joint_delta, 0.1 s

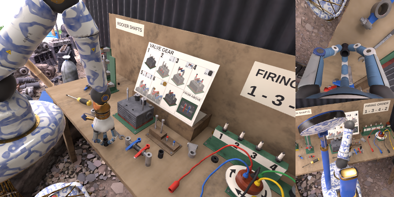R joints 31 37 5 136 -24 7 -5, 335 -136 28, 1 0 -100, 100 4 0, 19, tips 0 -17 146, 15 9 146, -15 9 146. Torso joints 587. Base. Camera 85 -620 609, 61 58 -54, 72 -69 7

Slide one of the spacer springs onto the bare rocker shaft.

R505493505502501506498485t500512494i485491492m516491492
